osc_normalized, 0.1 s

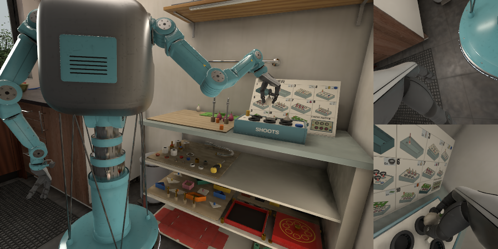R 91 -760 916, 0 1 -100, -24 -97 -1, 16, tips 15 24 125, 15 67 125, 6 43 66. L 28 340 444, -54 17 -83, -84 -1 54, 96, tips 15 12 123, 21 -106 124, 4 -106 125. Base. Camera -840 -263 1007, 97 -10 -23, -9 -100 4

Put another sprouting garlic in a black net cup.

[-0.034, -0.031, -0.098, 0.002, 0.005, -0.031, 0.97, 0.000, 0.000, 0.000, 0.000, 0.000, 0.000, 0.000, 0.000, 0.000, 0.000, 0.000, 0.000, 0.000, 0.000, 0.000, -1.00, 0.000, 0.000, 0.000, 0.000, 0.000, 0.000, 0.000, 0.000, 0.000, 0.000, 0.000, 0.000]
